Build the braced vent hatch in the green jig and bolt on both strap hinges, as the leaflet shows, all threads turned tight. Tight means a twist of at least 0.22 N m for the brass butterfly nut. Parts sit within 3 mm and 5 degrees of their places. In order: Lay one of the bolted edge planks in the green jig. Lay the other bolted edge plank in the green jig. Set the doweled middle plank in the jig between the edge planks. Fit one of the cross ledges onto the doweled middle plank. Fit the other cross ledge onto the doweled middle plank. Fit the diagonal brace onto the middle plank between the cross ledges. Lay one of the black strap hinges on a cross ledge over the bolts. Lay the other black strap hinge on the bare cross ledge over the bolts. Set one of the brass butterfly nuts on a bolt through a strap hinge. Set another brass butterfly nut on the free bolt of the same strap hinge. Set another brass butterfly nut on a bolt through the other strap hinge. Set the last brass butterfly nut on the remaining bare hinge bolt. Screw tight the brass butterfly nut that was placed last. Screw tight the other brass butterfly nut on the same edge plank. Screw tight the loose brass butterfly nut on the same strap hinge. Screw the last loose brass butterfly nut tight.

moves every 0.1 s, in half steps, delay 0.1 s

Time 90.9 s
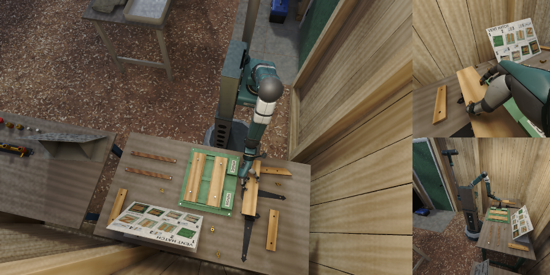C567 R551797307543562434416500445046t515504624i515586626m506545563e555681378

B432500499
B435500499
B439500499
B443500499
B448500499
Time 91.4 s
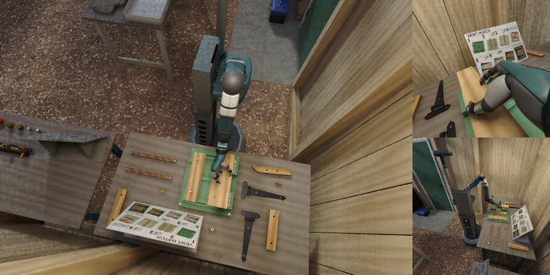C567 R520797316543562434416500446046t515504624i515586626m506545563e527681385

B455500500
B462500500
B470500500
B478500499
B486500500
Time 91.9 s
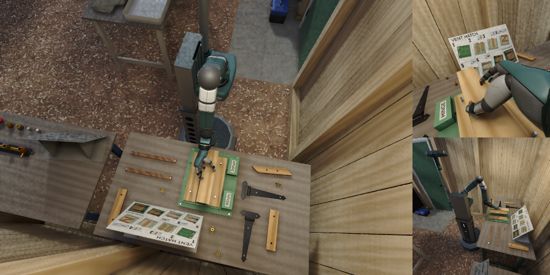C567 R498797322542562434416500446046t515504624i515586626m506545563e503681392

hold
hold
hold
R502520501 B499500500
R499542504
